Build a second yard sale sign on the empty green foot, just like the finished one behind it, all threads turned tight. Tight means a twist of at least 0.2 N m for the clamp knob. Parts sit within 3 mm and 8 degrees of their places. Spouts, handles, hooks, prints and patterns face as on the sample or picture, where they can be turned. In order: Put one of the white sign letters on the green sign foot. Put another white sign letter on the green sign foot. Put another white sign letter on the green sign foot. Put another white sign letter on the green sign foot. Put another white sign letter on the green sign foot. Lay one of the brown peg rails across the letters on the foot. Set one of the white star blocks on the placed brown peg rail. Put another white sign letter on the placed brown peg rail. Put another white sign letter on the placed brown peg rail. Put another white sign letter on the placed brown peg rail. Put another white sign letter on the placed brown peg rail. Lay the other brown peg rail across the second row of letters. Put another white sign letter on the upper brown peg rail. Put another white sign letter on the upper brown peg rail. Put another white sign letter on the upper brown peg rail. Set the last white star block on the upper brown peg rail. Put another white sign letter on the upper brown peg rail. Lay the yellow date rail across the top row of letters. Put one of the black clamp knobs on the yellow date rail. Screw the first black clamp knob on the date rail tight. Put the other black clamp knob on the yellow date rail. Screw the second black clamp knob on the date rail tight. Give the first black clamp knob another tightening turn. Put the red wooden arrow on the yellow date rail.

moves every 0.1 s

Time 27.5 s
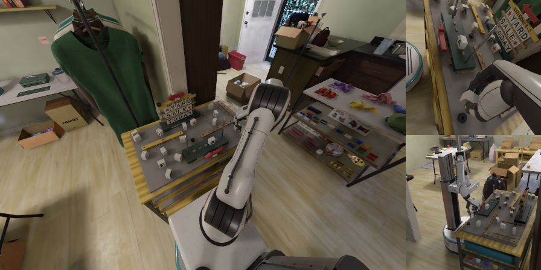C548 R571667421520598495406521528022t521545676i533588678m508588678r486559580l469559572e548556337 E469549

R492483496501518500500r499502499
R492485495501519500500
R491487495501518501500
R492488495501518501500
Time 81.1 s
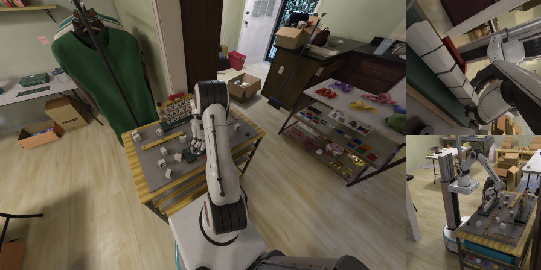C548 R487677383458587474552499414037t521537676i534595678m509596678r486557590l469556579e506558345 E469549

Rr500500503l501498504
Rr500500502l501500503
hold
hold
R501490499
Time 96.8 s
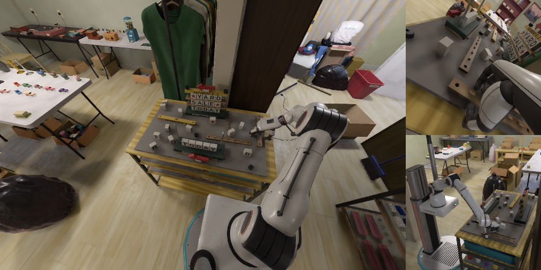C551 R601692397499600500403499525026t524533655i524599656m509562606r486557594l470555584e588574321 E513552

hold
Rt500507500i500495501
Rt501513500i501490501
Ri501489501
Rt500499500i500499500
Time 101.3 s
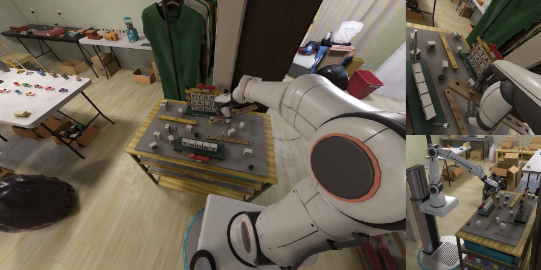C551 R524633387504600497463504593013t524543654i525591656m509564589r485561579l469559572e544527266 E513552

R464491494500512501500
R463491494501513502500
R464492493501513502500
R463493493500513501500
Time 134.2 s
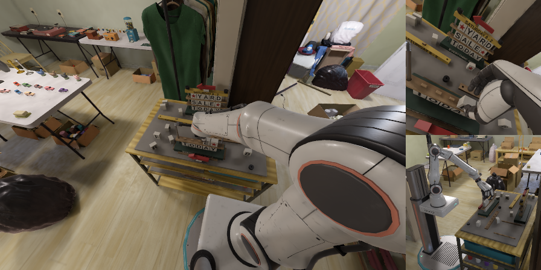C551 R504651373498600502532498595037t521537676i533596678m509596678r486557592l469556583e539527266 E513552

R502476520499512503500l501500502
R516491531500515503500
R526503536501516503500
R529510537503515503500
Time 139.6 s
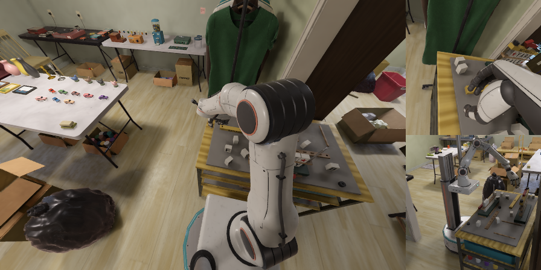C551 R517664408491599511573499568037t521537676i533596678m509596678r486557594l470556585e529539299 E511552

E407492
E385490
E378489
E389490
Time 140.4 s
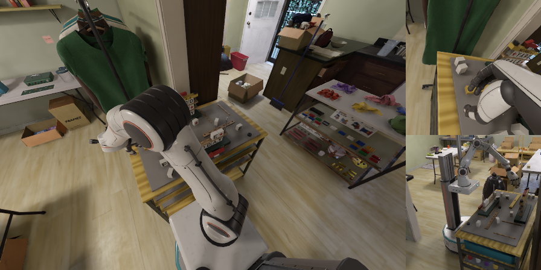C548 R396665374486599502509499600037t521537676i533596678m509596678r486557594l470556585e479540301 E469549

hold
hold
hold
hold
R500496507500503501500t500496500i500504499m500504500
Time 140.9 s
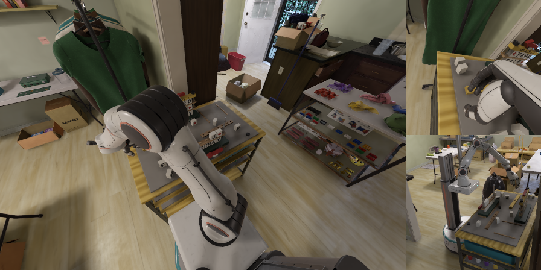C548 R395665373486599502509499600038t521537676i533596678m509596678r486557594l470556585e478540300 E468549

R498493515500506501500t500490500i500510499m500510500
R495492524500510502500t500485500i500515500m500515500
R492493532501514503500t500482500i500517500m500517500
R490496537501516504500m500512500
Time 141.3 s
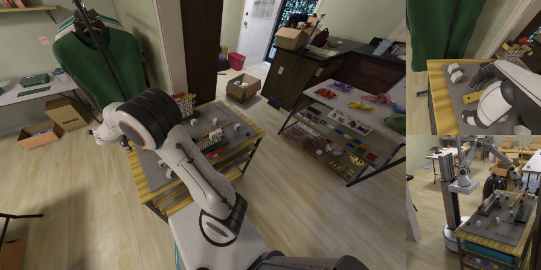C548 R392662385483598505526499597072t521520676i533613678m509613678r486557594l470556585e474543304 E468549

R490499538501517504500i500507500
R491501537502517503500
R490503537502516503500
R489506537503516503500
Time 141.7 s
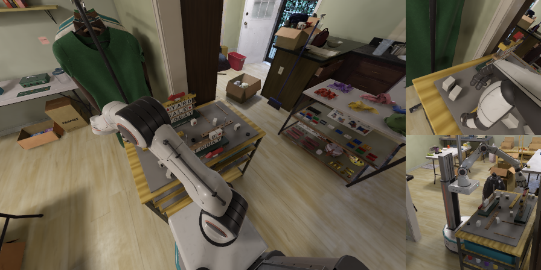C548 R387663402481597511550500587080t521516676i533617678m509617678r486557594l470556585e465553313 E468549

R490509534503515503500
R493511524502510503500
R495512514502505502500
R498507506502502501500
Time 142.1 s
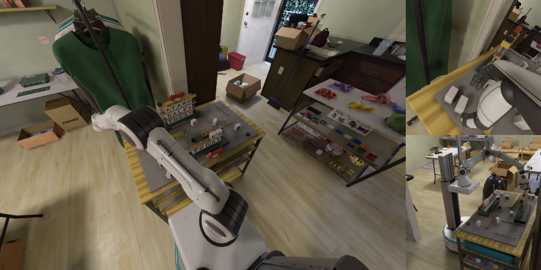C548 R383669412480597516561500579080t521516676i533617678m509617678r486557594l470556585e458565320 E468549

hold
hold
R502499500500500500500
hold
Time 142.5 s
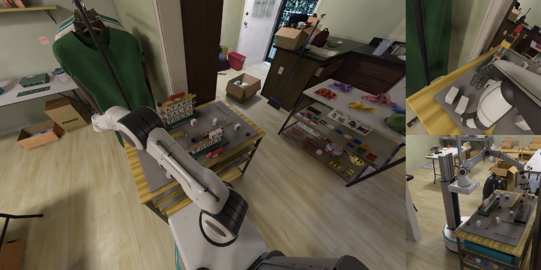C548 R383669412480597516561500579080t521516676i533617678m509617678r486557594l470556585e458566320 E468549

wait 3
R501498499
R501497500
hold
hold
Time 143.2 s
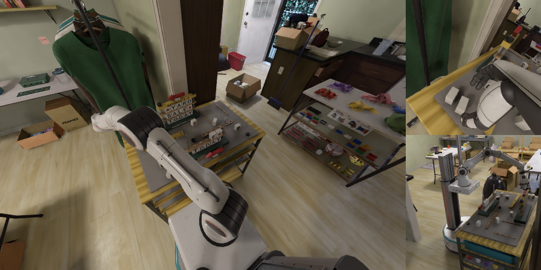C548 R383668412480597516561500579080t521516676i533617678m509617678r486557594l470556585e458565320 E468549

R502499499
hold
R501503499t500508500i500494500m500495500
R499510499500500501500t500514500i500489500m500489500
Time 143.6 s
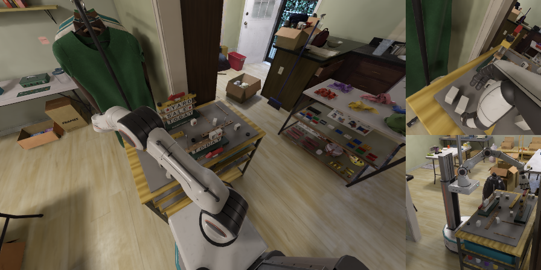C548 R383670412480597516561500579074t521519676i533615678m509615678r486557594l470556585e458566320 E468549

R497519500t500514500i500488500m500488500
R495526501t500511500i500488500m500488500
R495526502t500509500i500488500m500489500
R496520503t500508500i500488500m500489500
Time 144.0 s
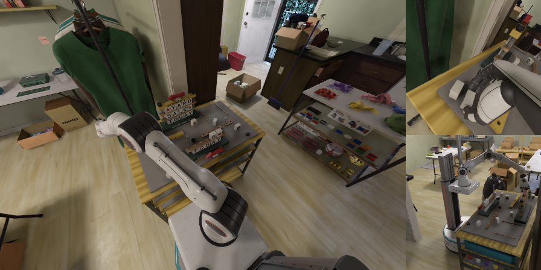C548 R381680413479597516561500579044t521534676i533599678m509599678r486557594l470556585e454572322 E468549

R499511502t500508500i500495500m500495500
R501504500t500497500m501500500
Rt501507498i500496499m500497499r500500499l500500499
Rt502517496i499491498m500491497r500500496l500500496
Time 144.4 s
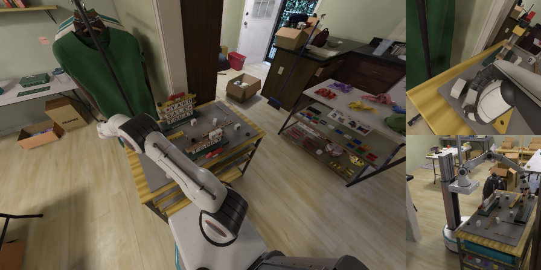C548 R380683413479596516561500579039t521535676i534595678m509596678r486557593l470556584e453574323 E468549

R501499500t503527493i498487497m499488496l501500496
Rr500500496l501501496
Rt502526493i498486497m499487496r500500496l501501496
Ri499486496r500500496
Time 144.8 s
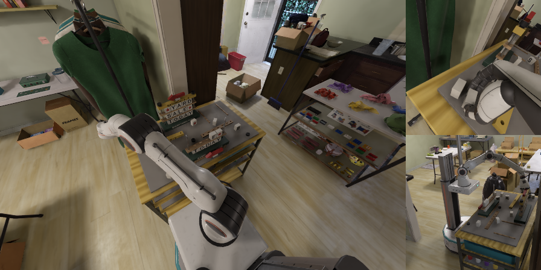C548 R380683413479596516561500579036t521537676i533595678m509595678r486557587l470557579e453574323 E468549

Rr500501496l500501497
Rr500501496l500501497
hold
Rr500501496l500501497
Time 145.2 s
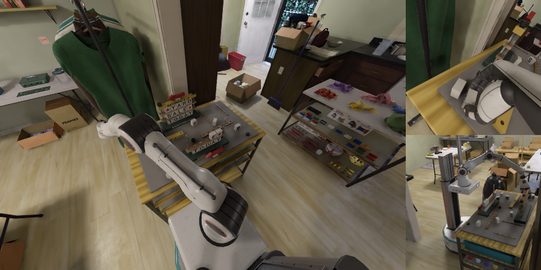C548 R380683413479596516561500579036t521537676i534594678m509595678r486558583l470558575e453574323 E468549

R502494500
R505485500500498501500
R512474499499493502500r499502498l500501498
R520467499498488502500
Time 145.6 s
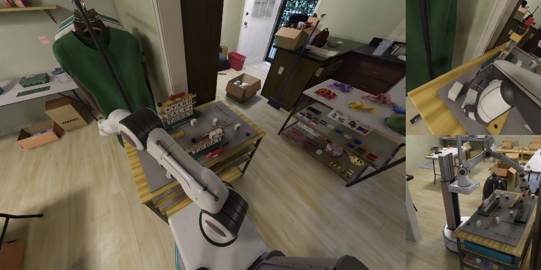C548 R382677413477596515557501582036t521537676i534594678m509595678r486559581l469559573e457568322 E468549

R526466498498484502500
R529471496498482502500
R530475494497482502500
R530477494497482502500
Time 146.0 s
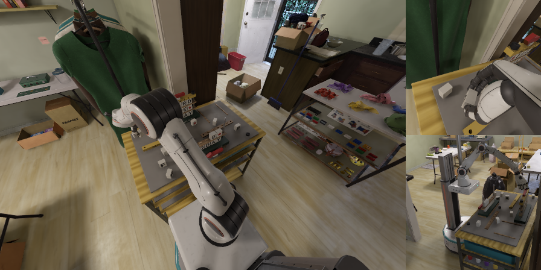C548 R395663410471596504531505595036t521537676i534594678m509595678r486560580l469559572e473550318 E468549

R529480493498482501500
R529483492498482500500
R529484490498482500500
R529486490498482499500
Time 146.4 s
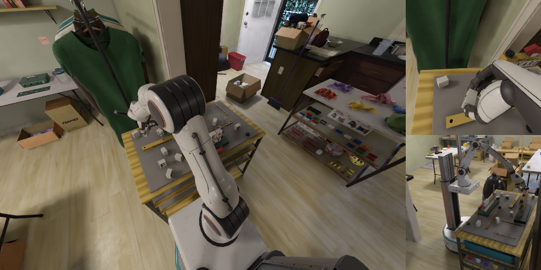C548 R407657406472596494503508600036t521537676i534594678m509595678r486560580l469559572e486541313 E468549

R527489490499483499500
R525491490499485499500
R523493490500486499500
R522493490500487499500
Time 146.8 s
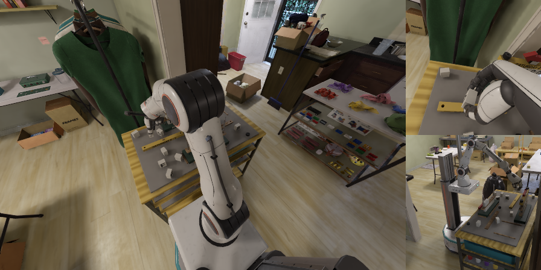C548 R418653401476596488480508598036t521537676i534594678m509595678r486560580l469559572e495536309 E468549

R522494491500487499500
R522494491500487500500
R523496491500487500500
R523496492500487500500
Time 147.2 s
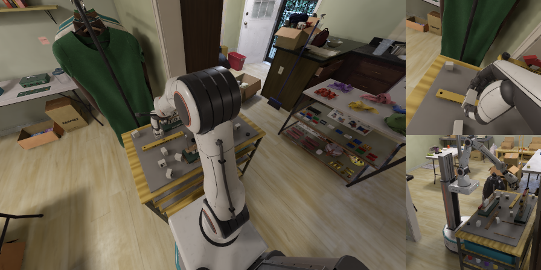C548 R428652397479597484462507592036t521537676i534594678m509595678r486560580l469559572e502533305 E468549

R523495493500487500500
R526496492500486500500
R529495493500485501500
R531496494500484502500
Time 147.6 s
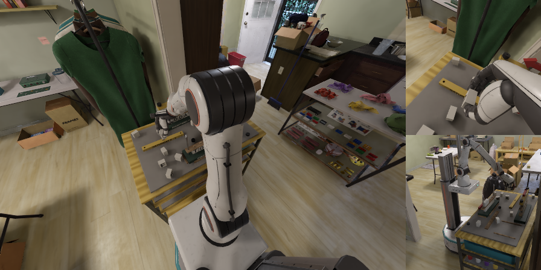C548 R439650394482597481443505582036t521537676i534594678m509595678r486560580l469559572e507532303 E468549

R535496495500482502500
R538496497499482503500
R539496499499481503500
R539496500499481503500
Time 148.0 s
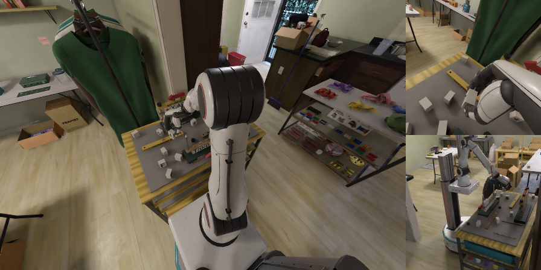C548 R455648393484596478422501563036t521537676i534594678m509595678r486560580l469559572e512532305 E468549

R540497501498481503500
R539498503497481503500
R537498504497481503500
R536499503497481502500
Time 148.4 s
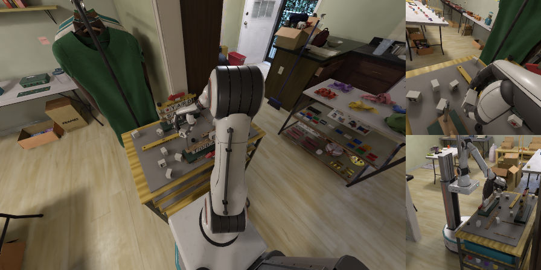C548 R471647394485595472408497539036t521537676i534594678m509595678r486560580l469559572e516535315 E468549

R534500503497481501500
R532500502497481501500
R529501502497481501500
R525502500498480500500
